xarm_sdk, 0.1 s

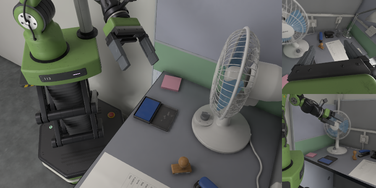R 349 282 329, 87 24 -43, 41 -83 37, 94. Camera 774 180 711, -63 16 -76, 24 97 0
arm.set_servo_cartesian([348.8, 282.1, 329.1, 139.5, -55.4, 61.3])
arm.set_gripper_position(850)

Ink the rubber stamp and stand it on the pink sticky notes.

arm.set_servo_cartesian([349.2, 282.1, 328.8, 139.5, -55.4, 61.3])
arm.set_gripper_position(597)
